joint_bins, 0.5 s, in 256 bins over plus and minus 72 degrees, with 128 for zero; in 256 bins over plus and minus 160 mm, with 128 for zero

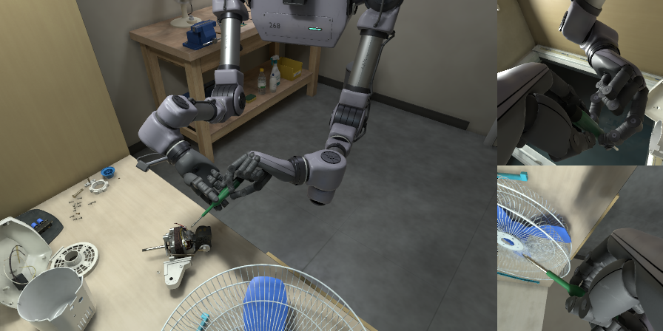R joints 29 -10 90 46 -93 147, 621 -9 278, 50 86 6, -29 23 -93, 11, tips 15 32 124, 21 58 125, 5 58 125, -12 43 55, -28 40 51. L joints 16 -4 78 -89 57 55, 593 12 301, 75 -54 -39, 12 69 -72, 8, tips 15 -30 124, 22 -62 126, 5 -46 119, -12 -43 56, -28 -41 50. Torso joints 512. Base. Camera 1041 263 797, -69 -32 -65, -38 92 -4

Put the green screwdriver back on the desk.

128 128 128 128 128 128 0 128 128 128 128 128 128 128 128 128 128 128 128 128 128 128 128 128 128 128 128 128 124 128 137 129 129 118 128 128 107 132 128 130 135 128 130 135 128 128 128 128
